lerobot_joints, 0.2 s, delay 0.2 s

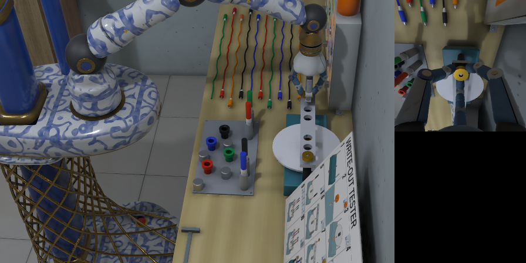R joints -11 55 -11 61 10 65 32, 657 64 138, -1 0 -100, 86 -51 -1, 24, tips 0 -18 147, 19 9 146, -18 10 146. Torso joints 574. Base. Camera 543 -1331 1302, -11 72 -68, 99 8 -7
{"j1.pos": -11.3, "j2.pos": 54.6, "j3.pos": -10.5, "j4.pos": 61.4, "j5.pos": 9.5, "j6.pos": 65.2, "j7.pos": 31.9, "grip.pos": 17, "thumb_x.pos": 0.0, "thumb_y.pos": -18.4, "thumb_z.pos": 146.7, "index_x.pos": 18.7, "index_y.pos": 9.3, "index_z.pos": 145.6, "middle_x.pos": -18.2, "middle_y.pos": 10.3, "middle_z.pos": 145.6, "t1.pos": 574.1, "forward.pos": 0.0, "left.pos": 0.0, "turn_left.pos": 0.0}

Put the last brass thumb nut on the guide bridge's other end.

{"j1.pos": -12.8, "j2.pos": 54.7, "j3.pos": -13.7, "j4.pos": 61.4, "j5.pos": 12.2, "j6.pos": 65.1, "j7.pos": 46.0, "grip.pos": 19, "thumb_x.pos": 0.0, "thumb_y.pos": -19.3, "thumb_z.pos": 146.7, "index_x.pos": 20.4, "index_y.pos": 10.4, "index_z.pos": 145.6, "middle_x.pos": -19.5, "middle_y.pos": 11.1, "middle_z.pos": 145.7, "t1.pos": 574.2, "forward.pos": 0.1, "left.pos": -0.1, "turn_left.pos": 0.0}
